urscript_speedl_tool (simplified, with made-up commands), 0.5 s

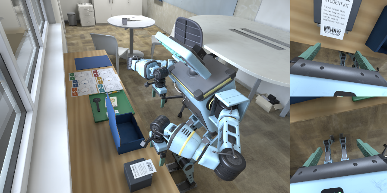R 120 735 967, 0 100 0, -41 0 91, 110. L 94 784 577, 0 100 0, -36 0 93, 110. Base. Camera 899, 3 59 81, 100 -5 0

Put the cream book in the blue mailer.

right: speedl(in_tool([0.135, 0.151, 0.056, -0.01, -0.01, -0.68]), a=5)
right: rq_move(0)
left: speedl(in_tool([0.000, 0.000, 0.000, 0.00, 0.00, 0.00]), a=5)
left: rq_move(0)
set_base([0.000, 0.000, 0.000])
